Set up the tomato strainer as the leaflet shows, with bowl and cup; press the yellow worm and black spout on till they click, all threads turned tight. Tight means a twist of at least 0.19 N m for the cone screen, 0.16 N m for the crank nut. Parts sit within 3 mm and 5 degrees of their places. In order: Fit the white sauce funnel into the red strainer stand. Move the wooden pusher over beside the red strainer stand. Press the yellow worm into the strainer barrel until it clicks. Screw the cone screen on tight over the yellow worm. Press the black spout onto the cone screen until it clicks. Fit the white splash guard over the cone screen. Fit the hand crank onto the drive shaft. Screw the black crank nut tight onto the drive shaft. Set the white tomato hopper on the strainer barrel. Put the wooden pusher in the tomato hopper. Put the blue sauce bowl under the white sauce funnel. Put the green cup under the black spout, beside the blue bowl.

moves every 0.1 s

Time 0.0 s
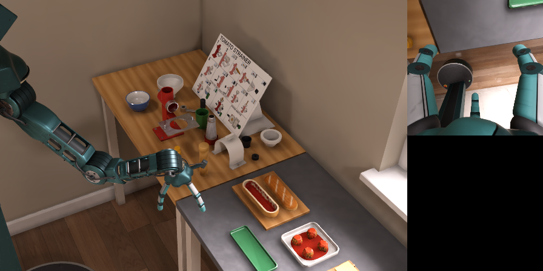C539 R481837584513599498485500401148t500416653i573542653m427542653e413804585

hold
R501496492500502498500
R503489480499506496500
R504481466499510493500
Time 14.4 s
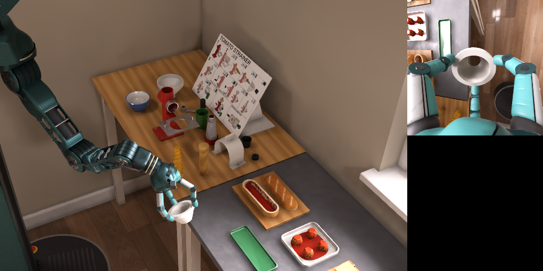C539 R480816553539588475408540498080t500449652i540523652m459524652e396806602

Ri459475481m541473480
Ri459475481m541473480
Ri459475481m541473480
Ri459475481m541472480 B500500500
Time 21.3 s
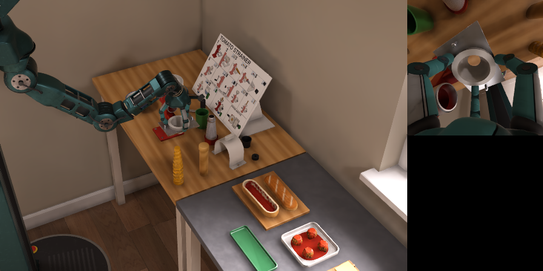C539 R472835689500600500448500415086t500446652i543525653m457525652e406807658

Rt500490500i510506500m487508500
Rt500495500m486508500
Rm489506500
Rm493504500
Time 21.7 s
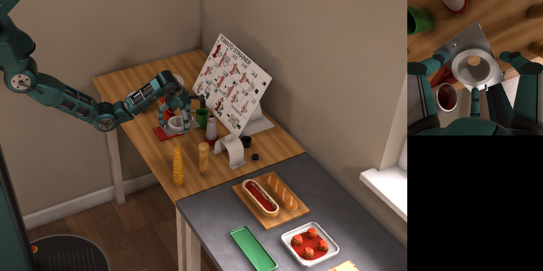C539 R472835689500600500448500415109t500438652i553530653m444532652e406807658

Rt500501500
R499494500
R499484500m499501500
R500477500m504498500
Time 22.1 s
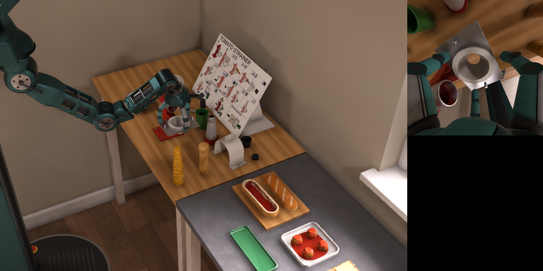C539 R472832689500600500448500415111t500439652i553531653m441534652e407806658

R500477500m505497500
R500484500m505497500
hold
hold
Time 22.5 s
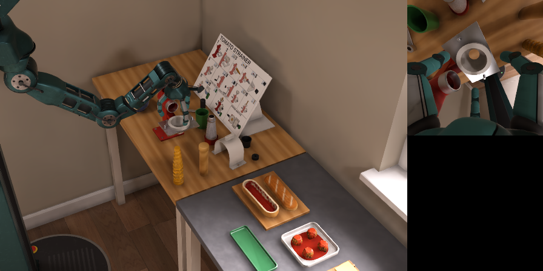C539 R472825689500600500448500415107t500439652i553531653m446531652e409804659

hold
hold
R508497489501504500500t500502500i497498499m504498500
R516494476503508500500t500508500i492496499m509495500
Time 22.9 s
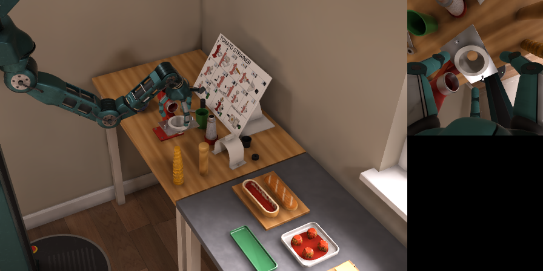C539 R474825686500600501444501417103t500440652i551530652m448530652e410803658

R524491463504513500500t500511500i490494500m511494500
R529490454504516501500t500510500i489494500m511494500
R531490449504517501500t500506500i489494500m511494500
R530491448505518501500t500505500i496497500m504498500
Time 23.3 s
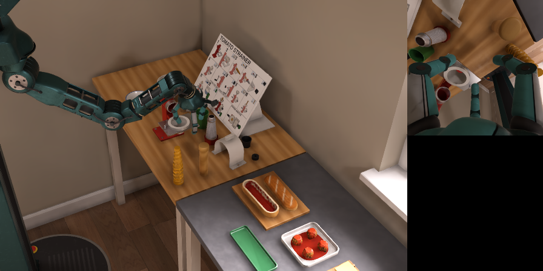C539 R487821666499600508426505433077t500451652i539523652m461523652e416797647

R528496451506518501500t500504500i496498500m504498500
R525502455506517501500t500505500i497498500m503498500
R519507466505513500500t500505500
R512509479504508499500t500505500i498499500m502499500
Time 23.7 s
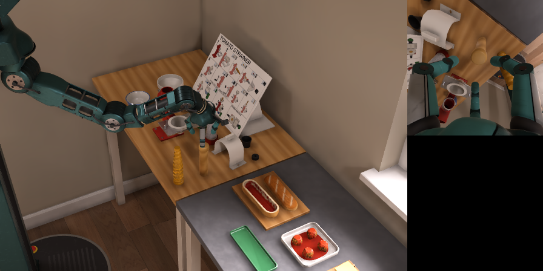C539 R497822649500599517413508452068t500456652i536521652m464521652e420790636

R505507491502504500500t500508499i489494498m511494498
Rt500501500i500500501m500500501
Ri501501500
Ri505503501m495503501
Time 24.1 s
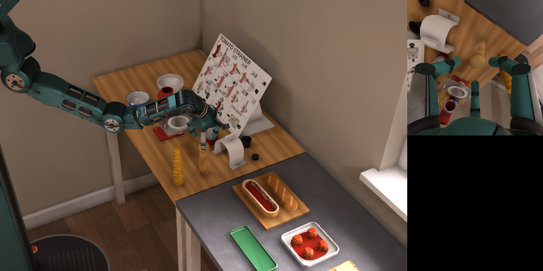C539 R498823648500598518412508454064t500459652i534520652m466520653e420790635

hold
hold
hold
R500509501500500499500
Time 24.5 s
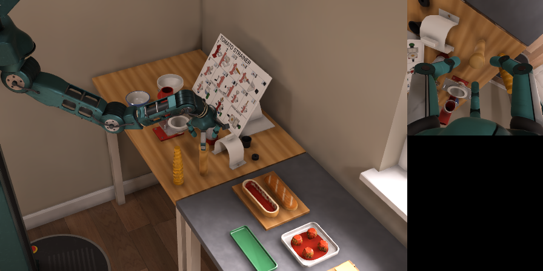C539 R498824648500598518412509454066t500459652i536521652m464521653e420790635

R500518502
R499521502
R500519501
R499518500
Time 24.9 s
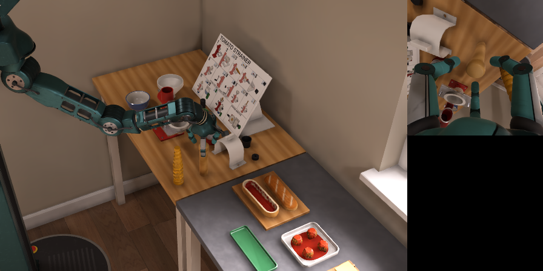C539 R498832648501598518412509453066t500459652i536521652m464521653e418793635

R500515500
R500512500
R500510500
R500506500
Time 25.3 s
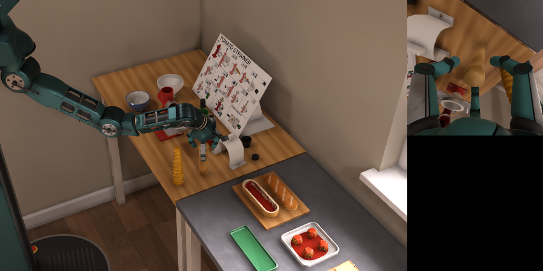C539 R498838648501598518412509453066t500459652i536521652m464521653e417795635

hold
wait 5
Rt500505500i495497500m505497500
Rt500511500i490494500m510494500
Rt500512500i490494500m511494500
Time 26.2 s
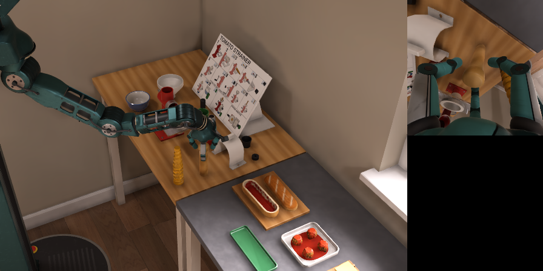C539 R498838648501598518412509454053t500466652i530517653m470517653e417795635

Rt500512500i489494500m511494500
Rt500512500i489494500m511494500
Rt500503499i495497498m505497498
Rt500510496i487492494m513492494
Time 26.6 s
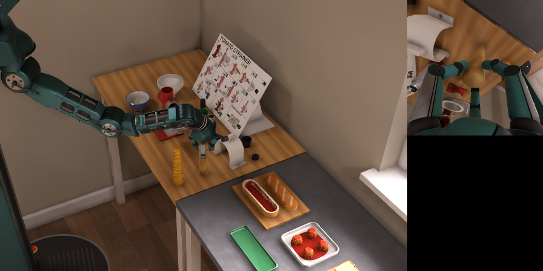C539 R498838648501598518412509454032t500476652i521512652m479512652e417795635

Rt500504499i494497498m506497498
Rt500512496i486492494m514492494
Rt500519492i477486487m523486487
Rt500521490i474485484m526485484
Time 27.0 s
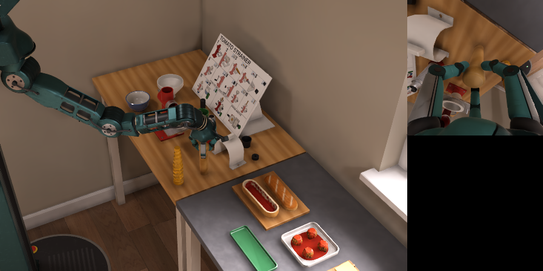C539 R498838648501598518412509454027t500478652i519511652m481511652e417795635

hold
R500494500
R500485500
R500478500
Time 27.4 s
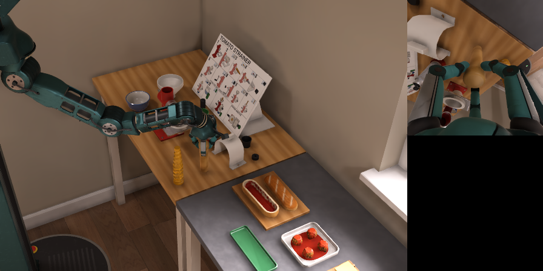C539 R498834648501598518412509453027t500479652i518511651m481511652e418795635

R499476500
R500482500
R500492500i476486486
hold
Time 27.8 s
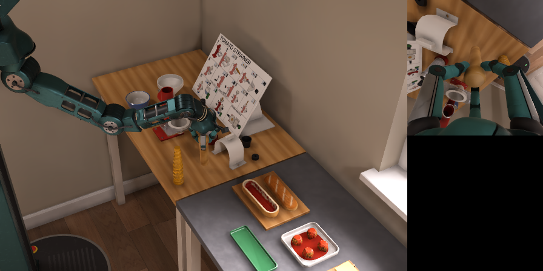C539 R498828648501598518412509454026t500479652i518510651m481511652e419792635

R500500500
hold
hold
R489497506498499501500
R477494513495499501500
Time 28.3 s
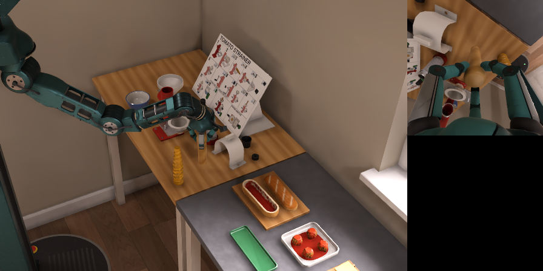C539 R495827650500599516412507453026t500479652i518510651m481511652e418794636

R463492520493499501500
R452492523493499501500
R444497520493500501500
R441503513494500501500
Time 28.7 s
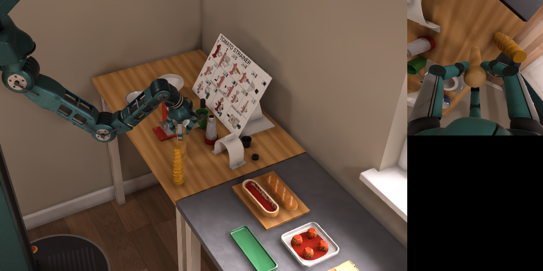C539 R473825658500600505412503452026t500479652i518510651m481511652e408807643

R445511506496501501500
R454516502497501502500
R472520501m525484484
R490520500m525484484
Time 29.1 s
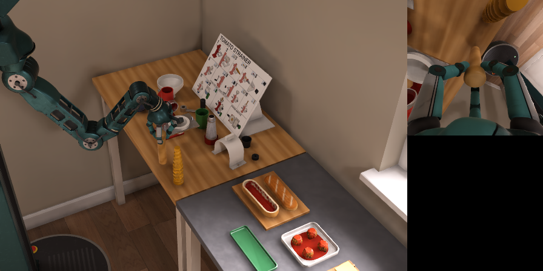C539 R457832658499600502412500453026t500479652i518510651m481511652e395819645

R499513500m525484484
Ri477487486m525484484
Rt500520490m525484484
Rm525484484
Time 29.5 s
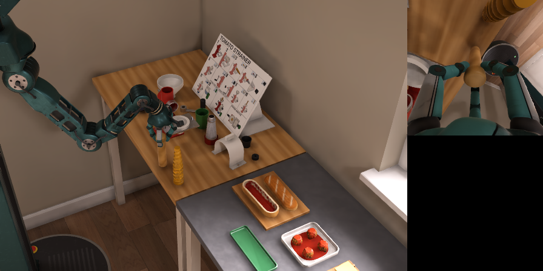C539 R457834658499600501412500452026t500479652i518510651m481511652e393821645

Rm525484484
Rm525484484
Rm525483484
Rm525483484
Rm525483484
Rm525483484
Rm525483484
R500503500m525483484
R500506500500501500500m525483484
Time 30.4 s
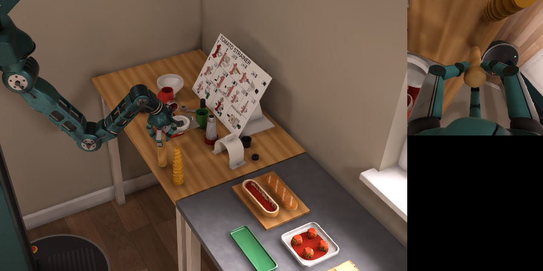C539 R457835658499600502412500452026t500479652i518510651m481511652e393821645

R500507500m525483484
R500506501m525483484
R499504501m525483484
Rm525483484
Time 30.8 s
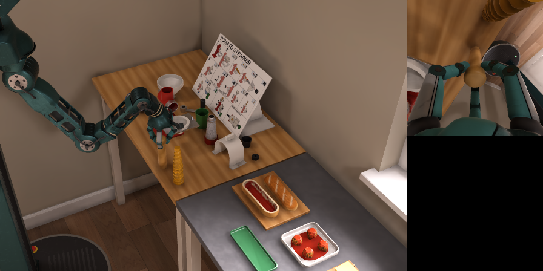C539 R457837658499600502412500453026t500479652i518510651m481511652e391822645

Rm525483484
Rm525483484
Rm525483484
Rm525483484
Rm525483484
Rm525483484
Rm525483484
Rm525483484
Rt500516493i482490491m519486489
Rt500505498i494496498m507495497
Rt500499500i501500500m499500500
Rt500499500
Rt500498500i501501500m499501500
Rt500498500i502501500m499501500
Rt500494500i505503500m496503500
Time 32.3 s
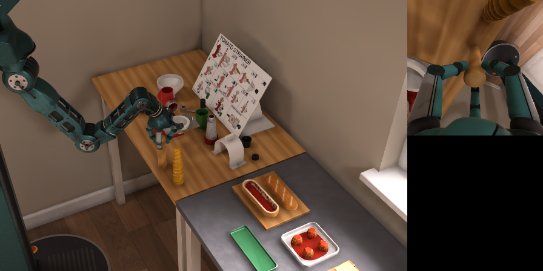C539 R457837658499600502412500453032t500476652i520512652m478513652e391822645

Rt500488500i511506500m490506500
Rt500489500i511506500
Rm493504500
Rt500497500
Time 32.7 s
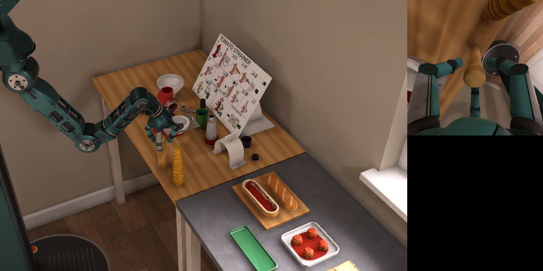C539 R457837658499600502412500453055t500464652i531518652m469518652e391822645

hold
R500499500
R500491500
R500482500
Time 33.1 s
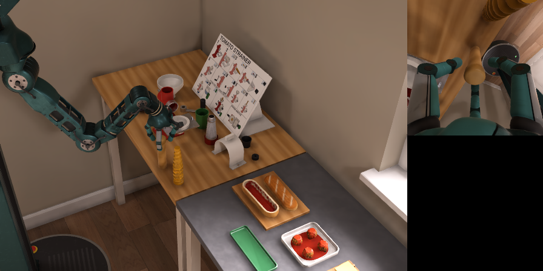C539 R457835658499600502412500453058t500463652i532518652m468518652e392821645

R500477500
R500476500
R500478500
R500481500
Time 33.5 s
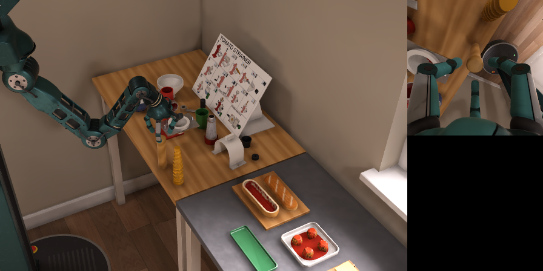C539 R457825658499600502412500453058t500463652i532518652m468518652e398817645

R500488500
hold
hold
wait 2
R506495491499500500500t500504500i497498500m503498500
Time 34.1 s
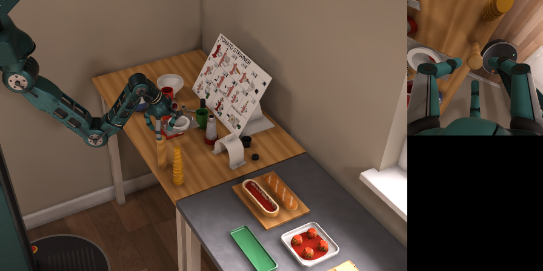C539 R457823658499600502412500453058t500463652i532518652m468518652e399816646

R512489481t500510498i488493497m513493496
R518486472499500500500t500501500i499500500m502499500
R523486465498500500500t500506499i492495498m509495498
R525490464499500499500t500497501i504502502m496502502
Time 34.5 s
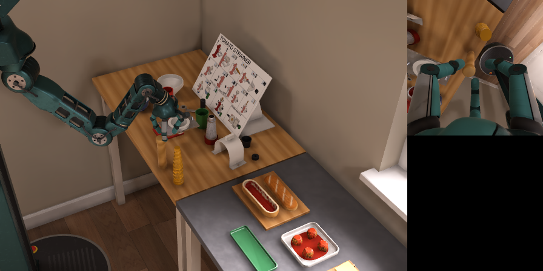C539 R465818647499600499412498453045t500468652i527515651m474515651e406809640

R525495468m497502501
R519502478500500499500t500497501
R514506488
R507505495500500499500
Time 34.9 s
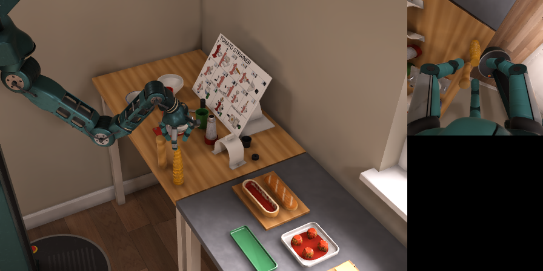C539 R474818637499600500412499453050t500467652i529517653m472516652e410805634

hold
hold
hold
hold
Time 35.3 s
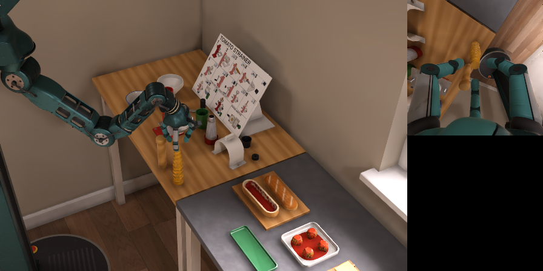C539 R474818636500600500412500453050t500467652i529517653m472516652e410805634

hold
hold
R499511500
R498521500501499500500
R498523500
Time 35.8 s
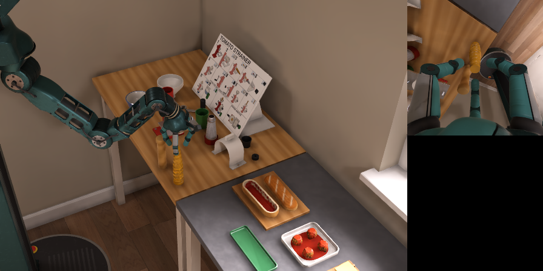C539 R474824637500600500412500452050t500467652i529517653m471516652e408807634

R500519500500500500500
R500516500
R500513500
R500508500
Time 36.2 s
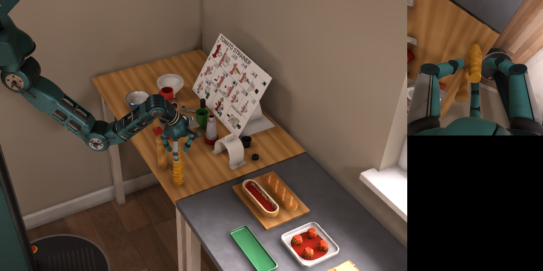C539 R474831637500600500412500453050t500467652i529517653m471516652e405811634

hold
hold
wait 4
Rt500505500i495497500m504497500
Rt500511500i490494500m509495500
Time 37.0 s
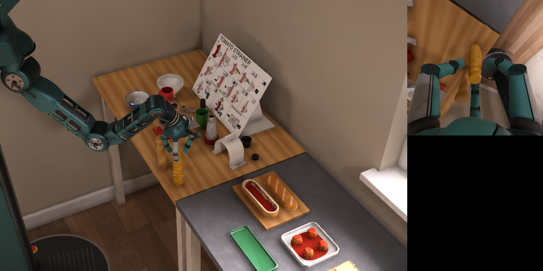C539 R474831637500600500412500453046t500469652i527516653m473516652e404811634

Rt500512500i489494500m510494500
Rt500512500i489494500m510494500
Rt500504499i494497498m505497498
Rt500516492i479488488m520488489
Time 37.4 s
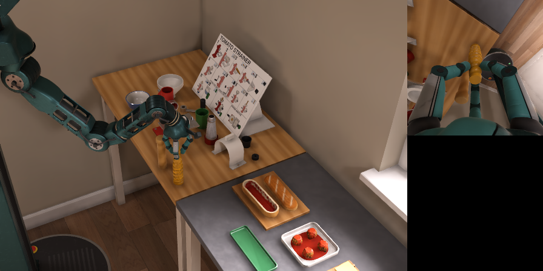C539 R474831637500600500412500453024t500480652i517510653m482510652e404811634

Rt500528482i465480472m535480473
Rt500536474i458476459m542476460
Rt500535476m541476461
Ri459476460
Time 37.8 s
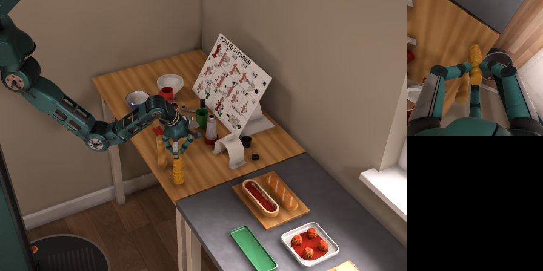C539 R474831637500600500412500453019t500483650i515509651m484509651e404811634

R500493500
R500482500
R498475497499499499500
R496474491498498498500
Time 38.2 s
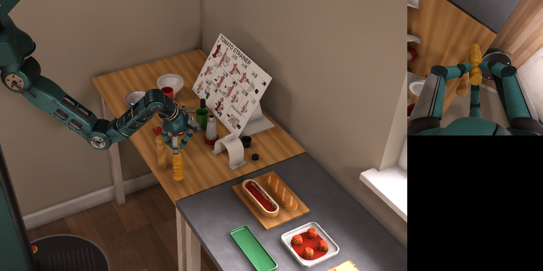C539 R473823636501600499412501452019t500483650i515509651m484509651e407809634

R490482478496494496500
R481495460493489494500
R475507449491487492500
R473514445490486492500
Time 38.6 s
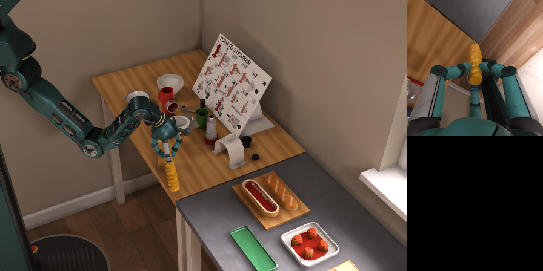C539 R466822617513599489422504438019t500483650i515509651m484509651e402812626

R474523446490484494500
R475531450490484495500
R477537454491484496500
R479541456492483498500
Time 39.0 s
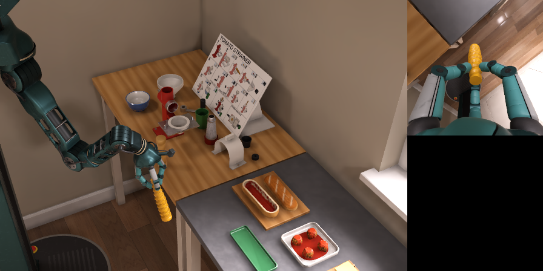C539 R456836595524595481439499420019t500483650i515509651m484509651e387821619

R479543457492483499500
R479544458492484500500
R479544460492485500500
R480542463492485500500
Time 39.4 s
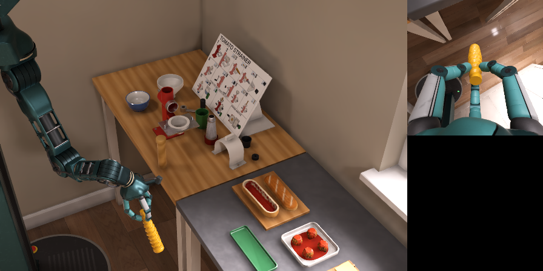C539 R447856576530593477460490409019t500483650i515509651m484509651e377824614

R482536469493487500500
R486525477495491500500
R492514487497494500500
R497505495
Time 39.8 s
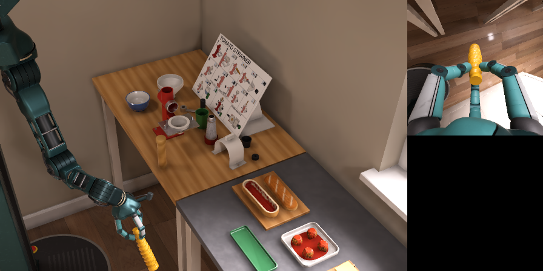C539 R442866568533591476472485405019t500483650i515509651m484509651e373825612

R500501500499500500500
hold
R500499501
hold
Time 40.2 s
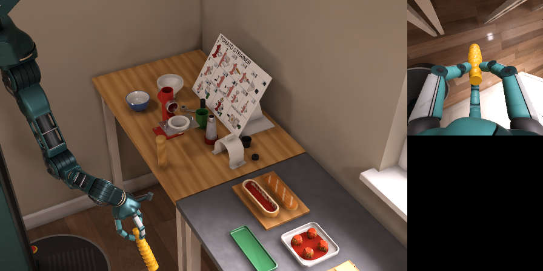C539 R442866568533591475471484405019t500483650i515509651m484509651e373825612

hold
hold
B504500496
B515500484
R501500500 B529499467
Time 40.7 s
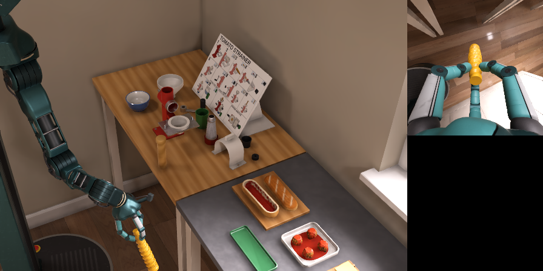C539 R443865565533591474468484406019t500483650i515509651m484509651e375825612

R503501499 B543498452
R504502499t500533477 B552497443
B557497440
B555497441
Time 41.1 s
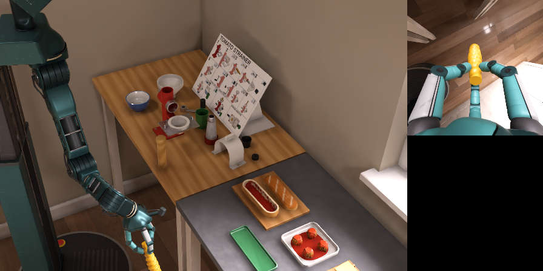C539 R453866551527591468453484413019t500483650i515509651m484509651e392825609

B549498447
B539498457
B526499472
B510500489
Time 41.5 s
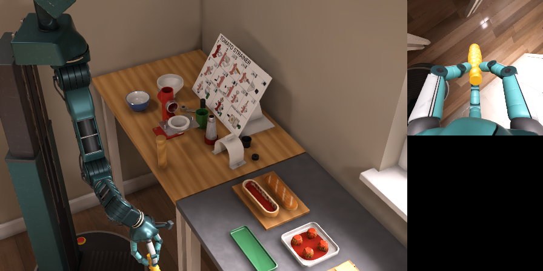C539 R457866540523591466443484419019t500483650i515509651m484509651e405825604

R498498502
hold
hold
hold
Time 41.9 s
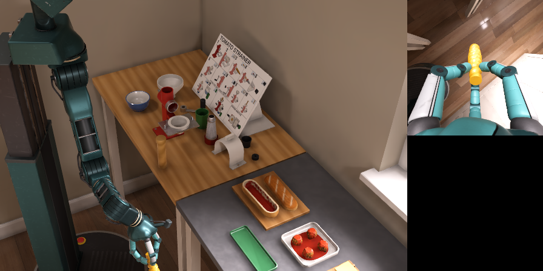C539 R456866541524591466443484419019t500483650i515509651m484509651e405825604

hold
hold
hold
hold
